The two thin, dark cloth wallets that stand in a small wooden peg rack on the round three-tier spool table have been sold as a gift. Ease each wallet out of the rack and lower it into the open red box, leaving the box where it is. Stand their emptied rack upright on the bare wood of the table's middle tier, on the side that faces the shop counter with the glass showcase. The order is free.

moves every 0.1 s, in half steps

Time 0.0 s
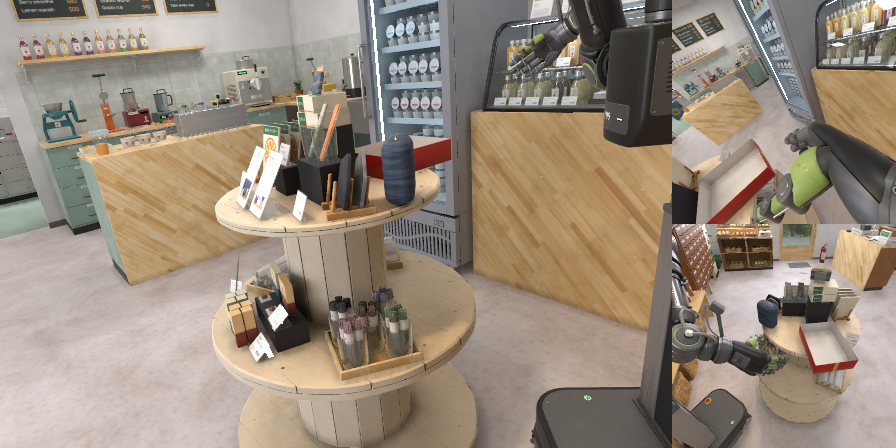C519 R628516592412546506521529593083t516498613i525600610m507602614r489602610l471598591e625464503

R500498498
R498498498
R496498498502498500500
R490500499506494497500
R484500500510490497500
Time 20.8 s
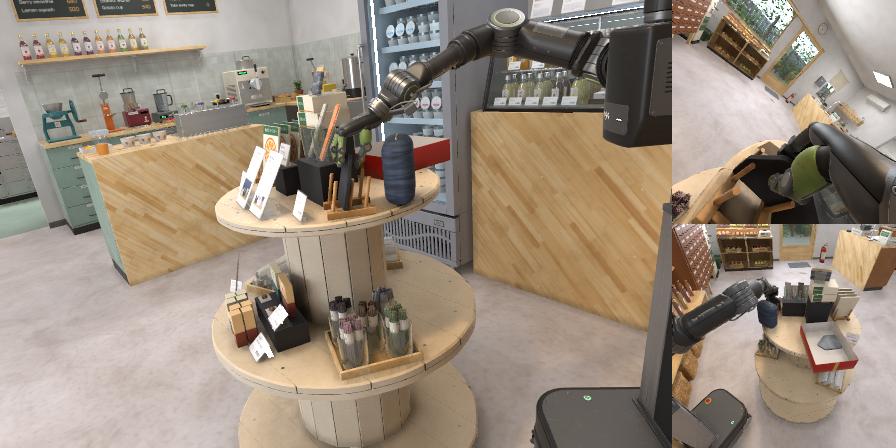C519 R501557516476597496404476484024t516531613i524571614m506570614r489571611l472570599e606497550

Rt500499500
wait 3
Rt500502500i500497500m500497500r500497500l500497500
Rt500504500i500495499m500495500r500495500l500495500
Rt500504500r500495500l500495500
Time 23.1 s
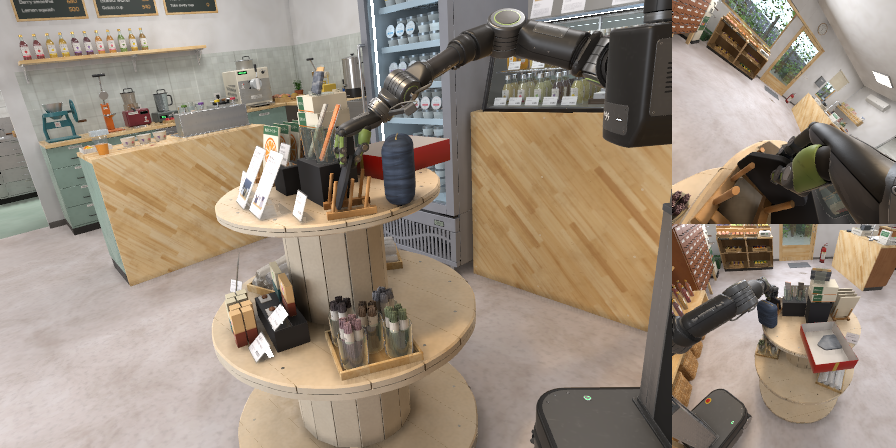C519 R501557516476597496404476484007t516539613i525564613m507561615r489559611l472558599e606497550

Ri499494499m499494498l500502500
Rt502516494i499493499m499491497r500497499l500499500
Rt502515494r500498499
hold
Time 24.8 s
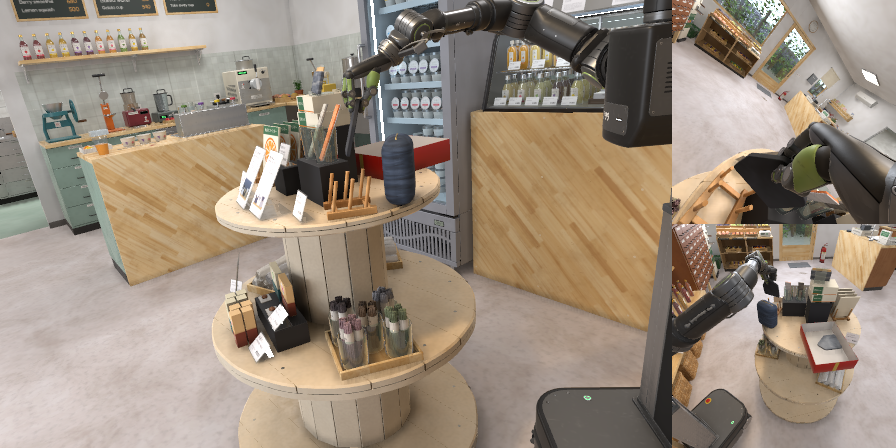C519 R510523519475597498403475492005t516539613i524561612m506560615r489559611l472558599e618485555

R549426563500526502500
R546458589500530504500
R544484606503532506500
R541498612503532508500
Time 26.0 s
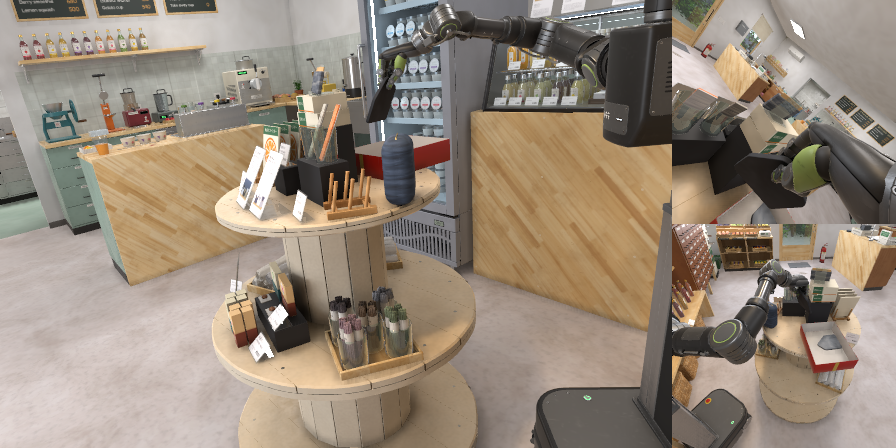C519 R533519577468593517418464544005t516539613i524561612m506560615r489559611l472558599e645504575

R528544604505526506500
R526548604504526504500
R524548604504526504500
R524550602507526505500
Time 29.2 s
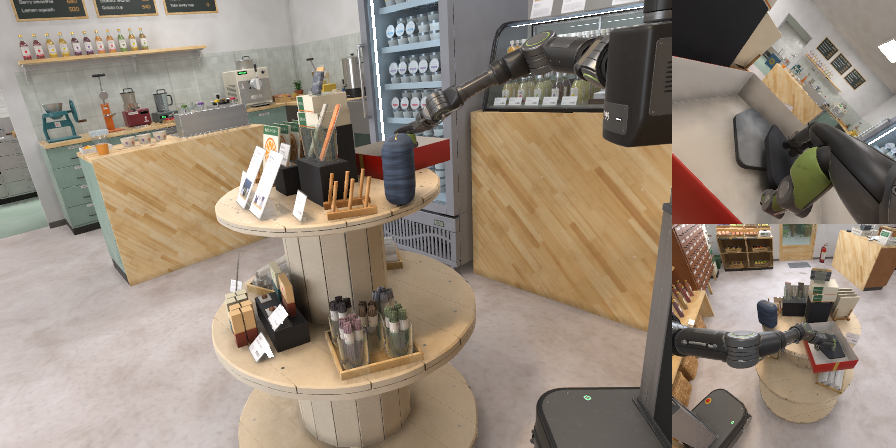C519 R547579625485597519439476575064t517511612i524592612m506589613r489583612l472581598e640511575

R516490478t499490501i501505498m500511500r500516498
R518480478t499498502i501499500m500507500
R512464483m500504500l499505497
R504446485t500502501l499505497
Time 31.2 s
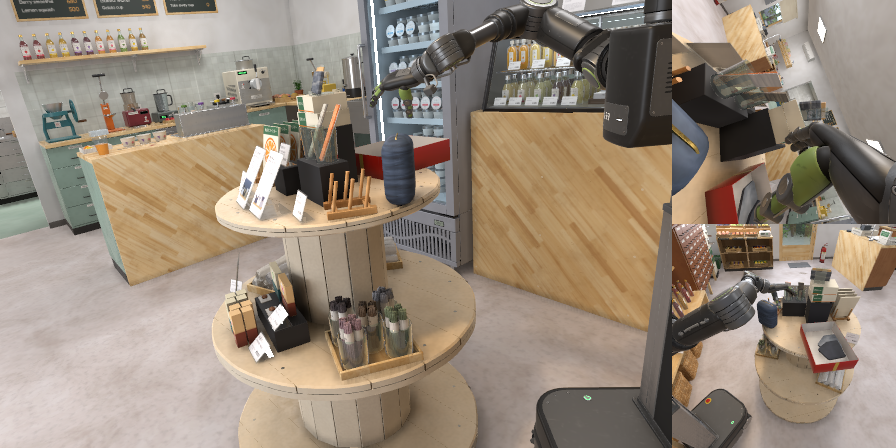C519 R534534560489583555413465536083t516498613i525601609m507602614r489602610l471595592e627487562

R469494385519482494500
R465496385519484492500e434480431
R461500386519484492500
R457504388519484492500
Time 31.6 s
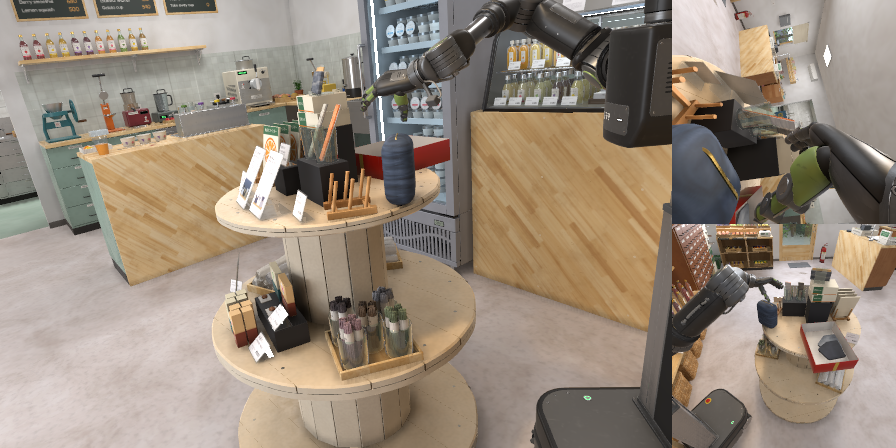C519 R527533538487575565408466521083t516498613i525601609m507602614r489602610l471595592e614483548

R453506389519482494500
R451506391521482494500
R450508393521484494500
R450514395519484494500
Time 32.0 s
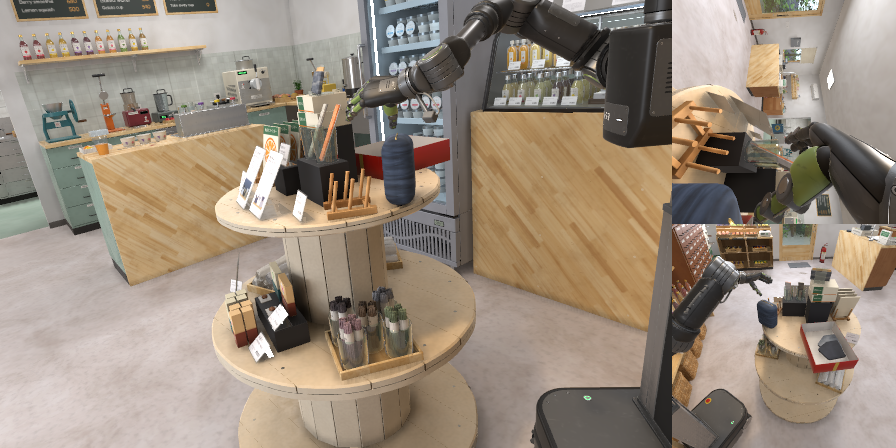C519 R517534517483566573405469506083t516498613i525601609m507602614r489602610l471595592e603484530

R449534405519484494500
R453556421517484494500
R460584452514488496500
R472600483510490497500
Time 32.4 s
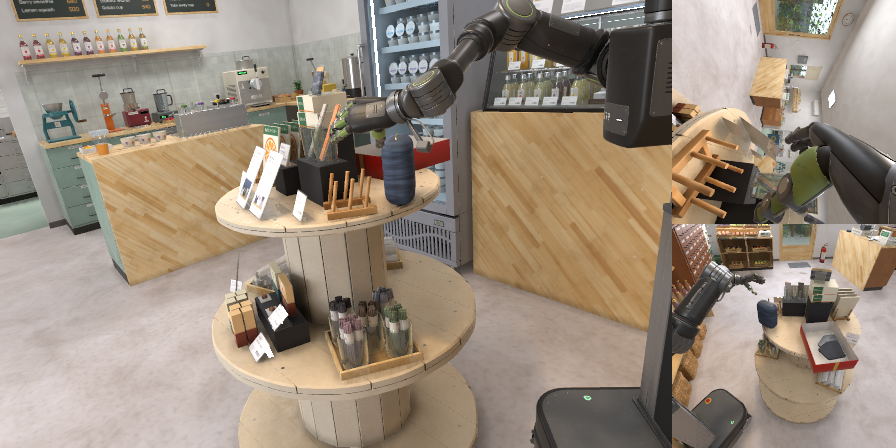C519 R506545498478557579404475492083t516498613i525601609m507602614r489602610l471595592e595494514

R481608506506494499500
R487602514504496500500
R491582513
R495556509502496500500e490538499
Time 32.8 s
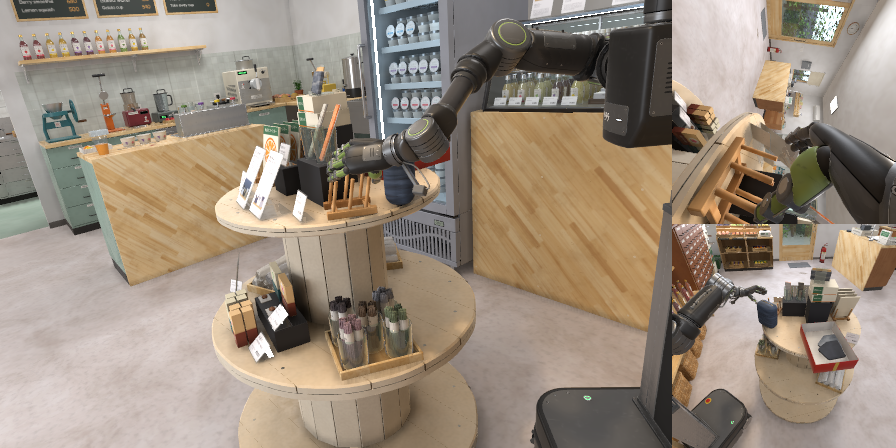C519 R502565500477555580404476489083t516498613i525601609m507602614r489602610l471595592e591506511

R499528506e494522505
hold
hold
hold
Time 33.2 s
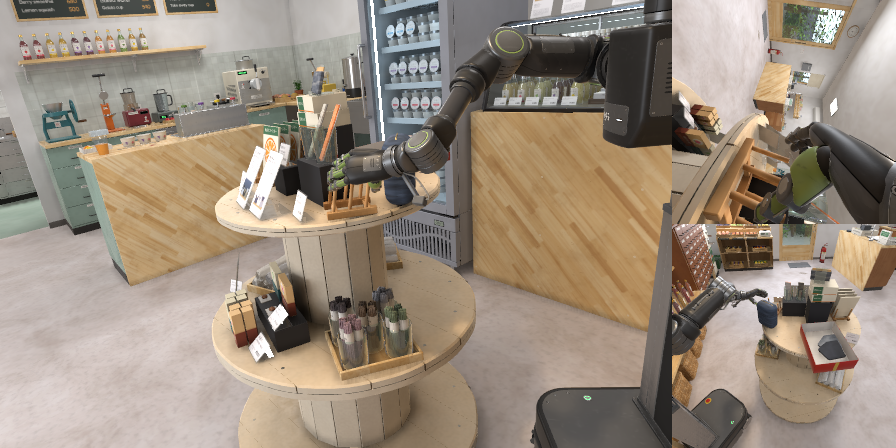C519 R502569501476554580404476487083t516498613i525601609m507602614r489602610l471595592e590508511

hold
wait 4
R502496500i500501500
Rt500496499i500505498m500503499r500501500
R502498500t500491497i500510495m500508496r500505498l499505497
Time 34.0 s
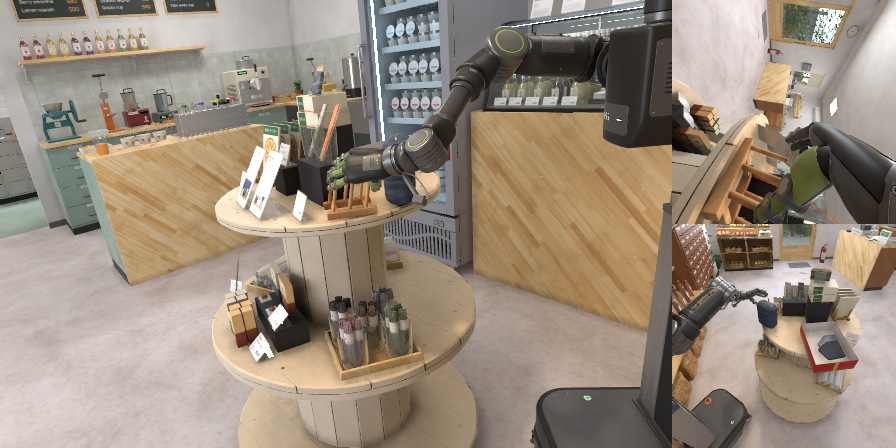C519 R502568501476554580404476487083t516497613i525603608m507604614r489602610l471595592e590508511

Rt500487495i500511493m500510494r500510494l498508494
Rt500487495i500510493m500509494r500512492l498510493
Rt500491496m500509494r500510494l498511491
Rr500507495l498508493
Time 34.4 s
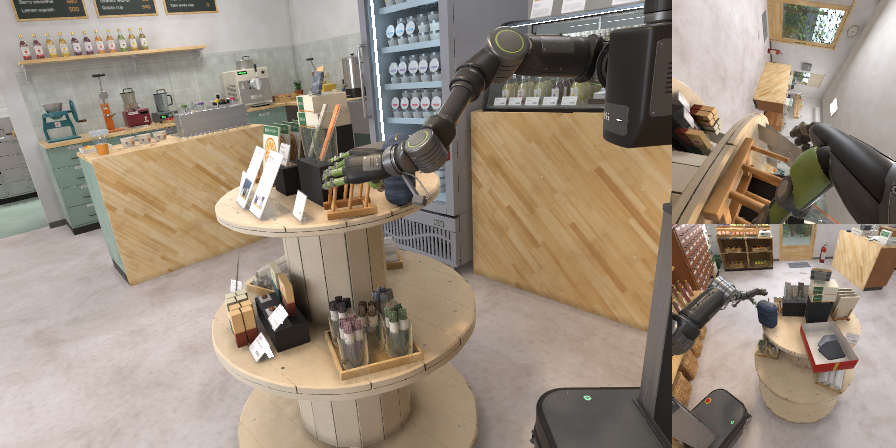C519 R502568501476554580404476487083t516483608i525614601m507615607r489612605l469605585e590508511

Rr500506495
Rt500500499r500505496
R501502506t500505501i500494504m500494504r500497501l501498502
R496512519r500496501
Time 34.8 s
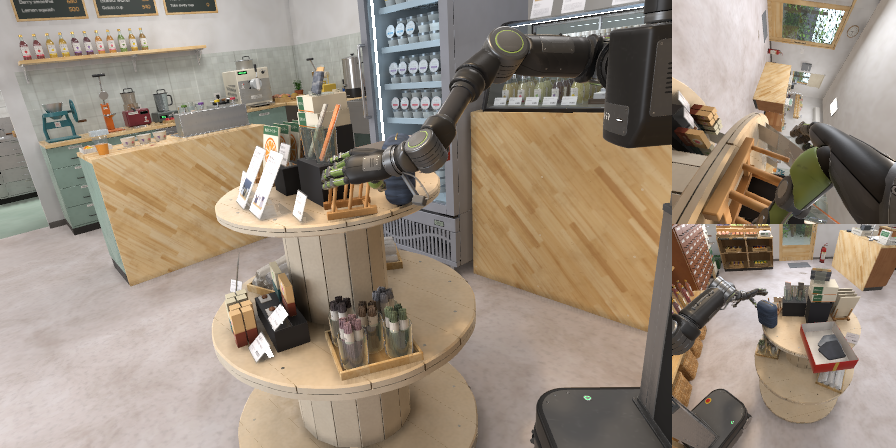C519 R502569501476554580404476487083t516484607i525614601m507617606r489613605l469606584e590508512

R493520531t500505501m500494504r500497501
R492524535i500497502r499501499
R494522535t500503501r499503498
R493520531t500499500m500499501
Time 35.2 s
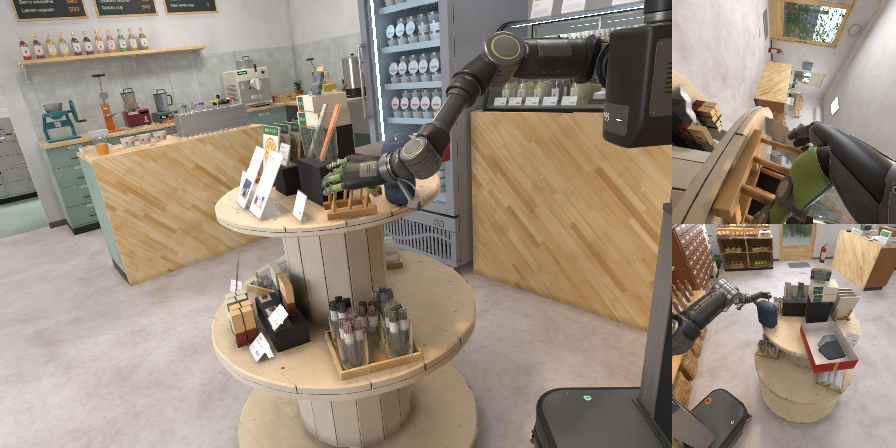C519 R500574508476554580404476487083t516489609i525608605m507611610r488607608l469605586e590510514

R495512523t500507502i500496502m500497501
Rt500501500i500500499m500499500
R500500502i500501500
Ri500502499m500501499
hold
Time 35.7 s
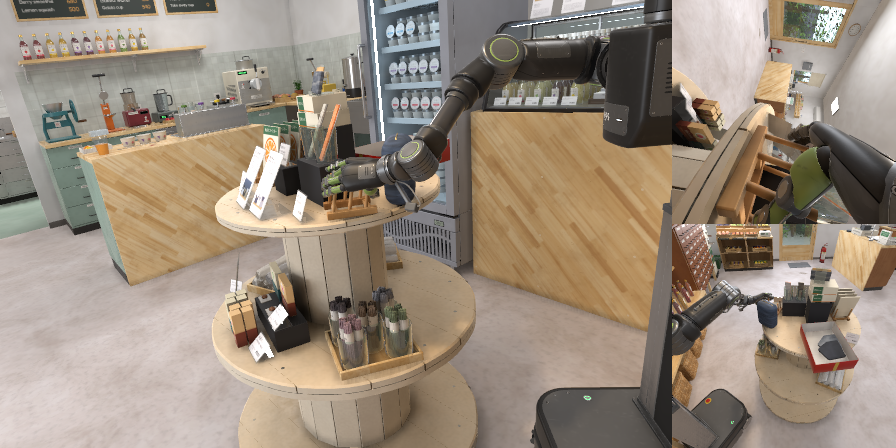C519 R499575511476554580404476487083t516490609i525608605m507610610r488607608l469605586e590512515

Rt500502502i500497502m500498502r500496502l502493505
Rt500508505i500491505m500492505r500487504l502489507
Rt500512504i500488505m500489504r500484503l502487508
Ri500486505m500487503r500489502
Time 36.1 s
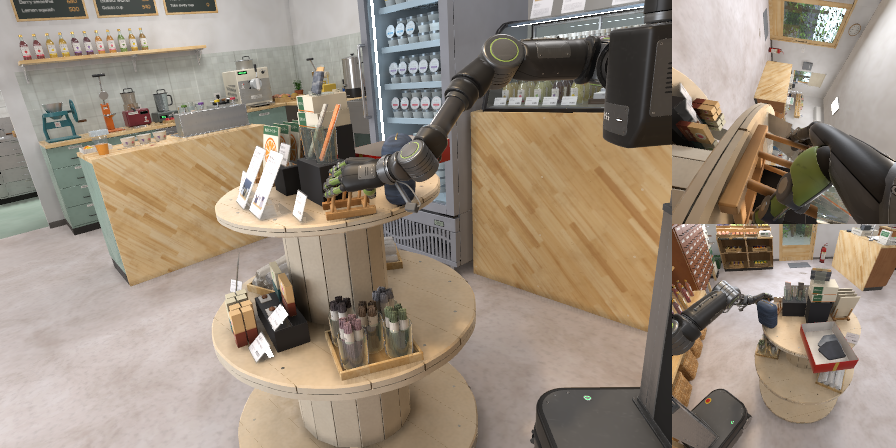C519 R499575511476554580404476487083t516496613i525602609m507601614r488593612l471593593e590512515

Rt500498498i500499500m500489501r500492500
Rm500488500l501493503
Rm500488500r500496500l500497501
Rt500504501i500499500m500501500r500506500l500503499
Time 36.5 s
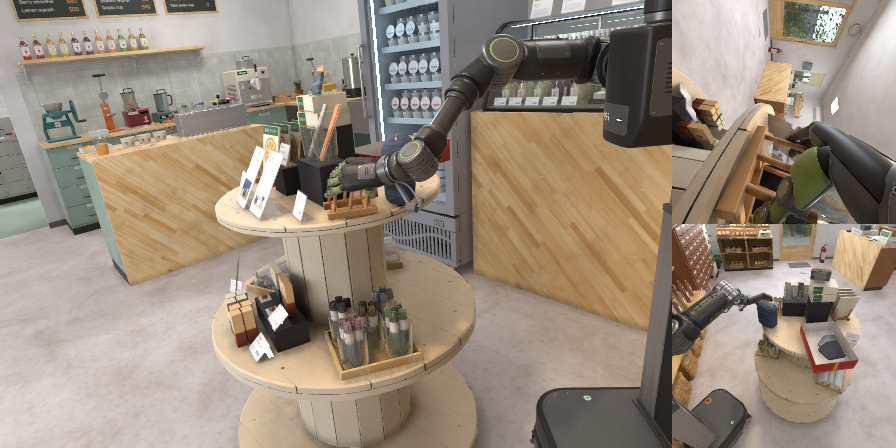C519 R499575511476554580404476487083t516493611i525601609m506588614r488588611l472587596e590512515

Rt500514503i500495502m500503501
Rt500522503i499492503m500502501
Ri499492502m500495500
Ri499490503m500491500r500499500l500501500
R502498500t500515501
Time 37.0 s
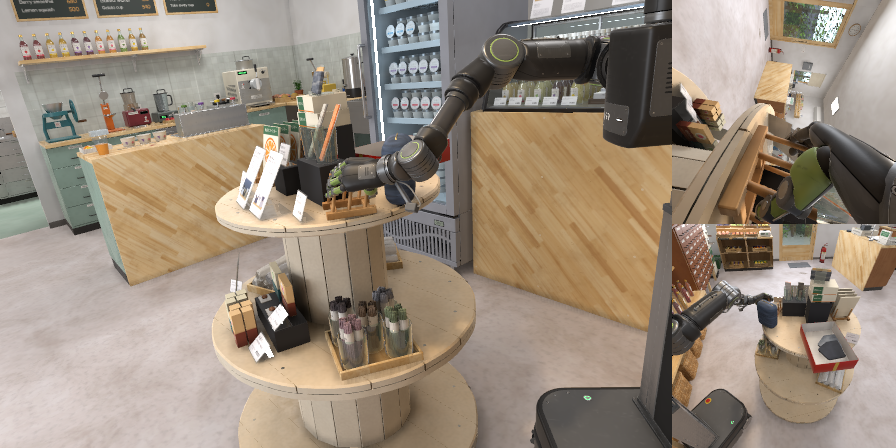C519 R499575510476554580404476487081t516500612i525600610m506593614r488594612l472592594e590512515

hold
hold
R505482493
R508468481
R512466450500498502500
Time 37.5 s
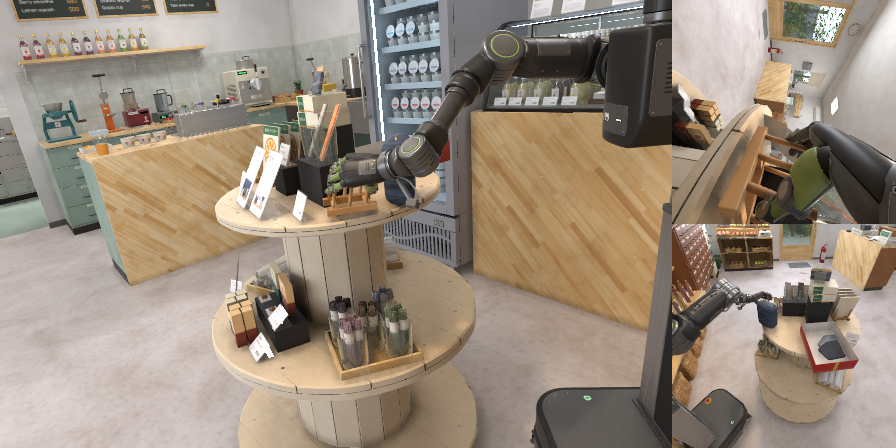C519 R500573509476554580404476487080t516499612i525601610m506592614r488593612l472592594e590510515

R521476421500496500500
R530484406500496500500
R537488403500496500500
R552494408500494500500
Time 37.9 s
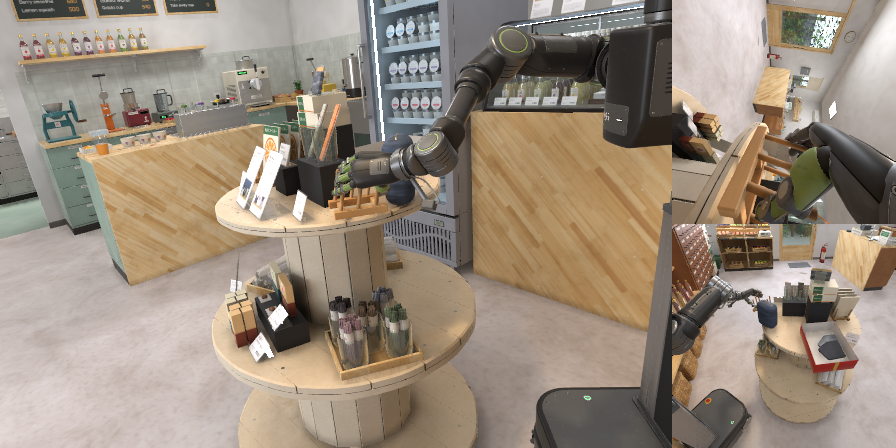C519 R506569490473555579404476484080t516499612i525601610m506591614r488593612l472592594e590508508

R568498412502492500500
R586508424502490500500
R595520437500490500500e505488487
R594544461500492500500e496514498
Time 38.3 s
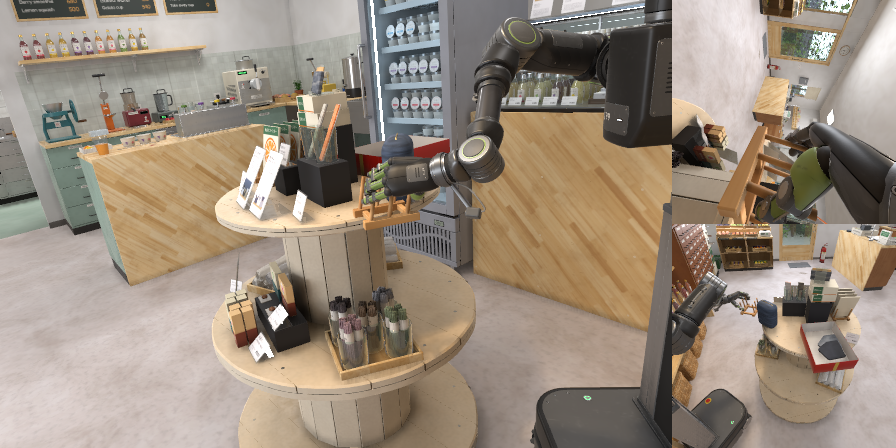C519 R522572476468554577406476478080t516499612i525601610m506591614r488593612l472592594e592505503

R587568488e491536507
R574588516500498500500e489548509
R562598531
R557600540
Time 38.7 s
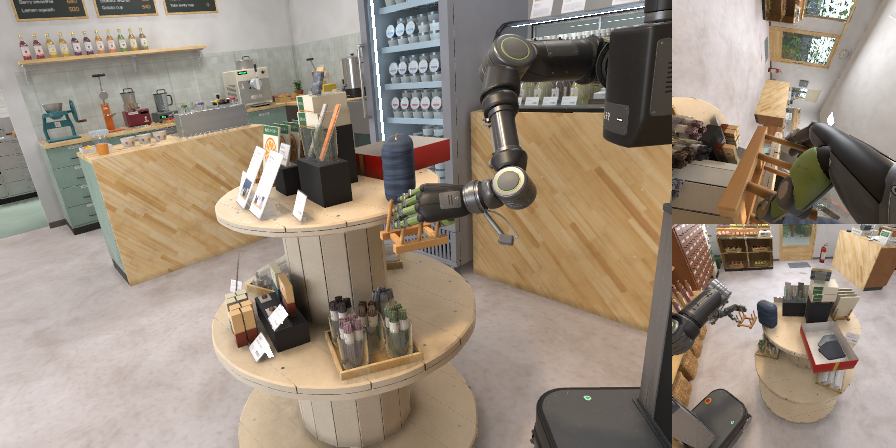C519 R536589479466554577406475476080t516499612i525601610m506591614r488593612l472592594e590512504

R555600540
R553596544
R552594552
R549588563
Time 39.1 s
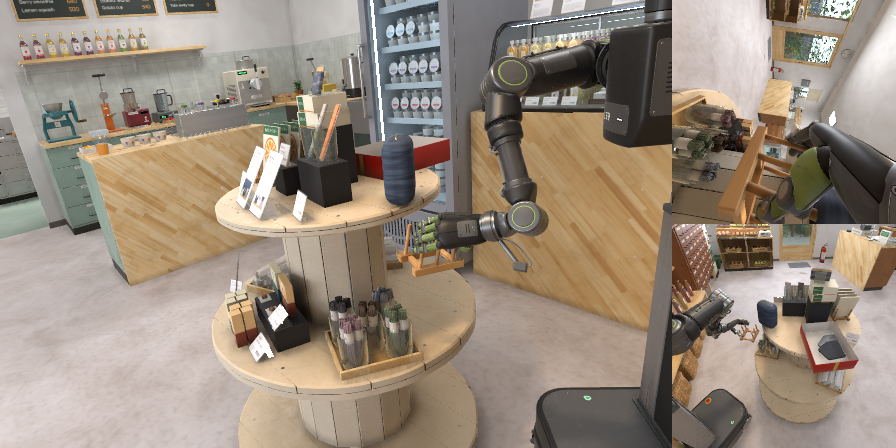C519 R546608489466554577406475476080t516499612i525601610m506591614r488593612l472592594e590523505

R546582571
R543574580
R540568588502498498500e504542538
R535562597
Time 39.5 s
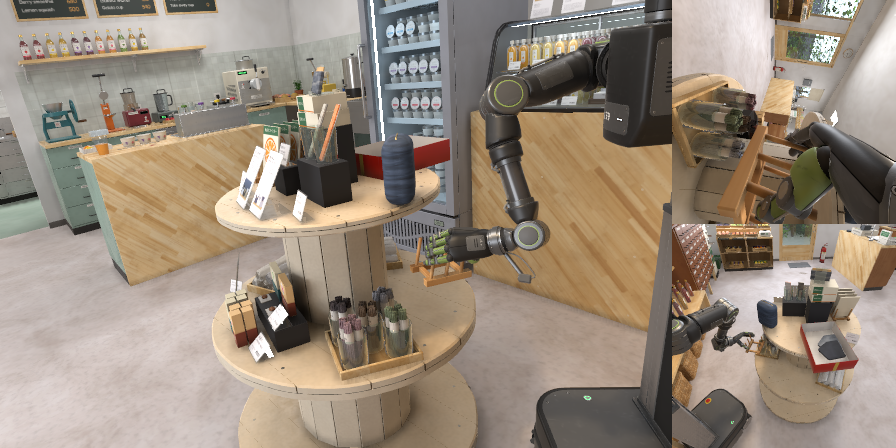C519 R553622502466554577406476475080t516499612i525601610m506591614r488593612l472592594e591532510

R532556601
R528550602
R526548602500498500500
R521546600
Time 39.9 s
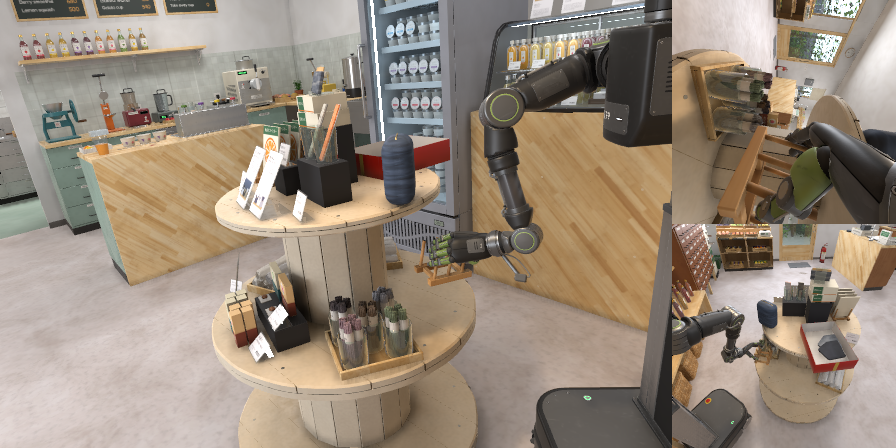C519 R560634525465554576406476474080t516499612i525601610m506591614r488593612l472592594e592538518

R519544596t499514501i499489502
R515542595500498500500
R511540593
R506540592
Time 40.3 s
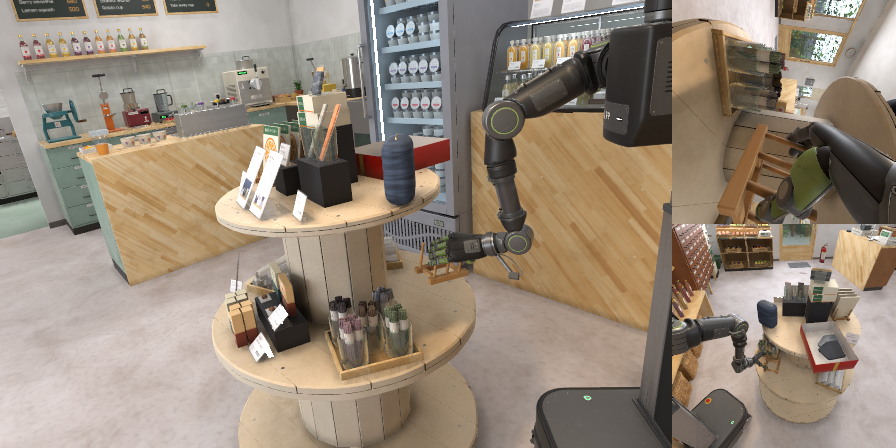C519 R562643545464554576407476473079t516499612i525598610m506592614r488593612l472592594e596545525

R504538588
R504538588500498500500
R502536588
R502536586
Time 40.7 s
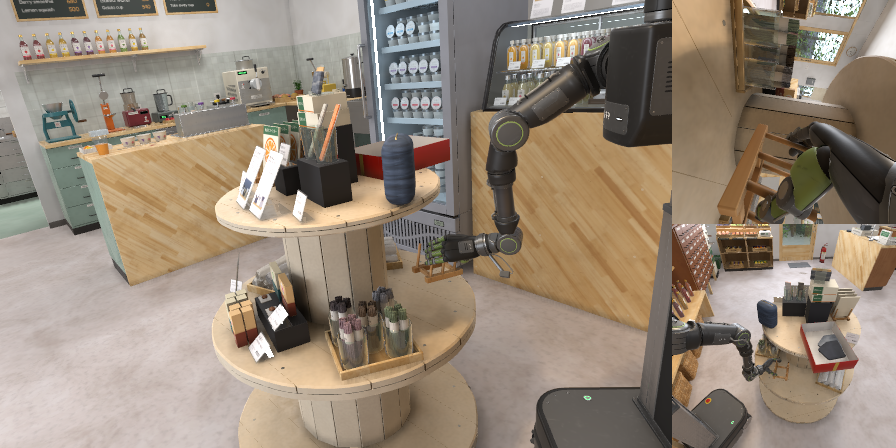C519 R562651563463554576407476472079t516499612i525598610m506592614r488593612l472592594e601552531

R501534582500498500500
R502528568
R502518550
R501508526
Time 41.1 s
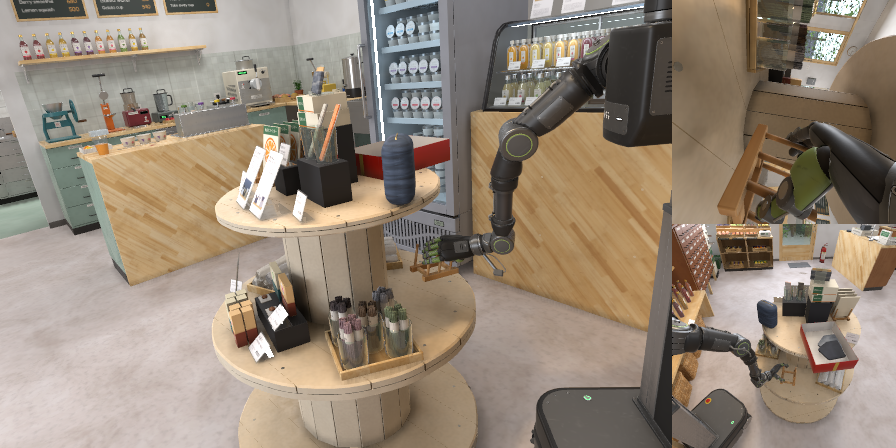C519 R563656575463554575407476471079t516499612i525598610m506592614r488593612l472592594e609560535

hold
hold
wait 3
R500498496
hold
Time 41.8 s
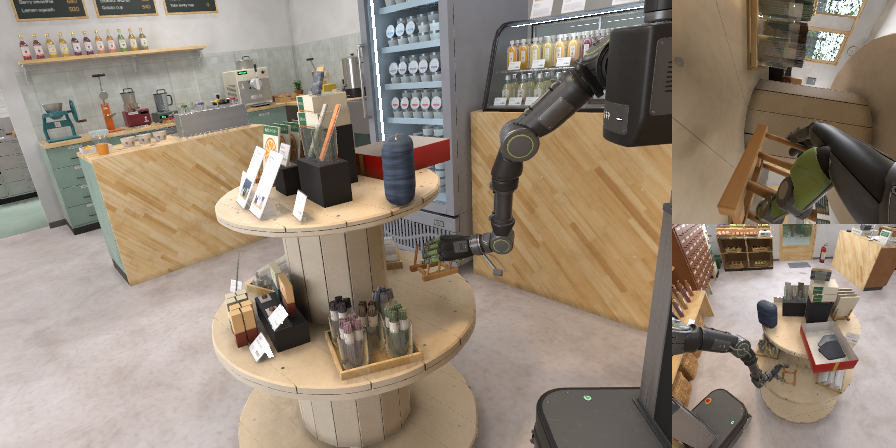C519 R563656576463555575407476471079t516499612i525598610m506592614r488593612l472592594e609560535

hold
hold
R500500500
R500508500e502510504
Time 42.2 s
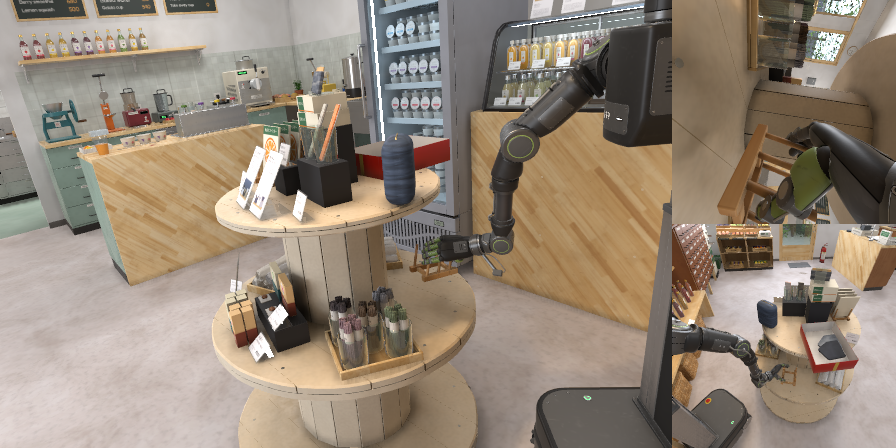C519 R562657576463555575407476471079t516499612i525598610m506592614r488593612l472592594e610561535

R502524498e500526504
R502540498e502544502
R500552498e510556497
R500552498e512556497
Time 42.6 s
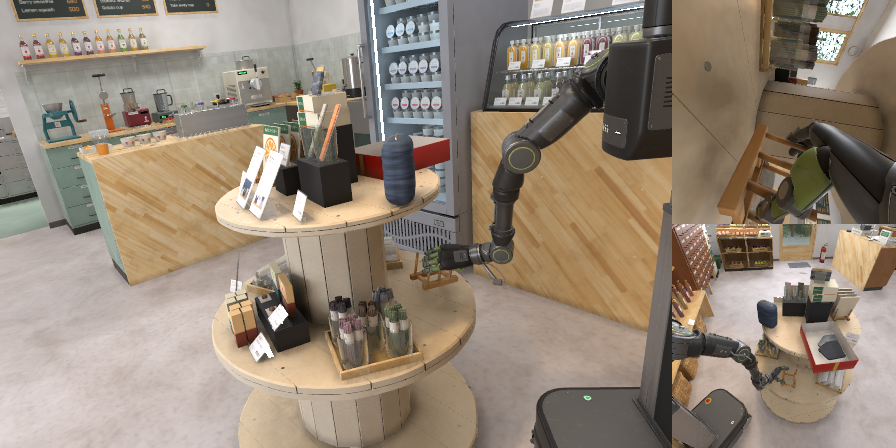C519 R562666576463554575407476472079t516499612i525598610m506592614r488593612l472592594e611568535

R502546498e504548500
R500540498e498542502
R500532500e488534503
R500518500e486520504
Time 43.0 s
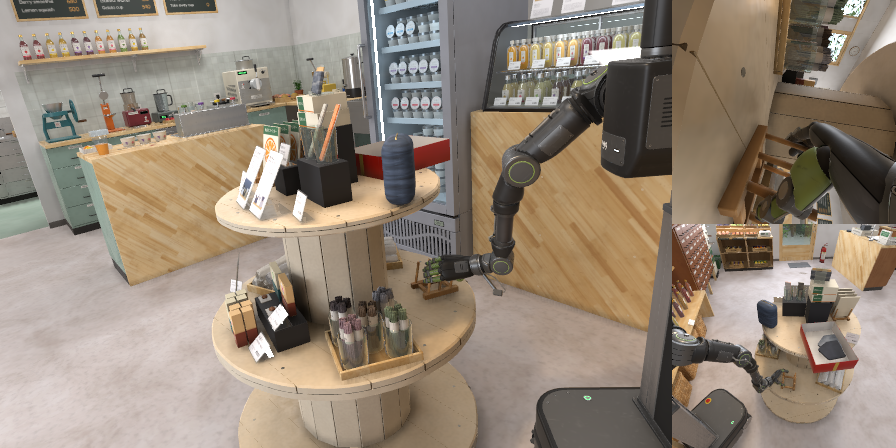C519 R563673576463554575407476471079t516499612i525598610m506592614r488593612l472592594e611577535

hold
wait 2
Rt500508501i500495502m500496501
R502500498t500501500i500499500m500499500
Rt500499500i500500499m500501500r500501500l500501500
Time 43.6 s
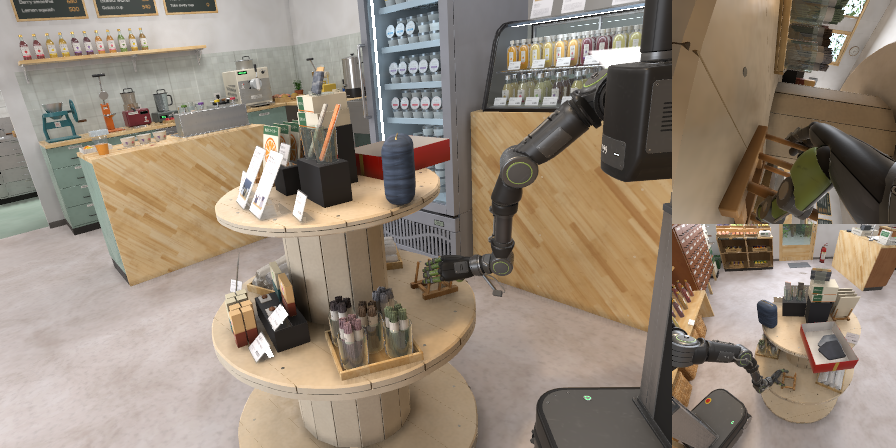C519 R562673576463554575407476471081t515499612i525599610m506593614r488593612l472592594e610577536

Rt500498500i500500499m500501500r500502500l500501499
Rt500498500i500502499m500501500l500502499
Rt500498500i500503499m500501500r500501501
Rt501493498i500509495m500509499r500510497l499508496
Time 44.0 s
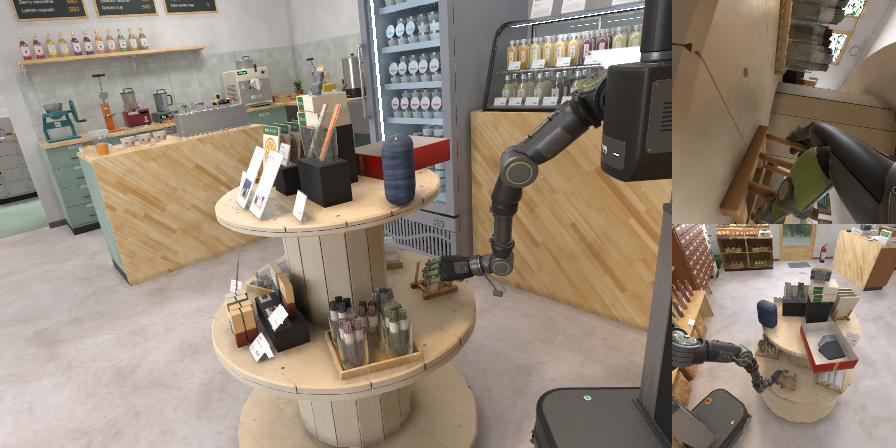C519 R563674576463554575407476472083t515496612i525601608m506596614r488595612l472593593e610577536

Rt501490495i500512493m500516495r500512495l498511493
Rt502493496i500510495m501517495r500511495
Rt501499499i500504498m500508497
Ri500499501m500501500r500503498l499505496
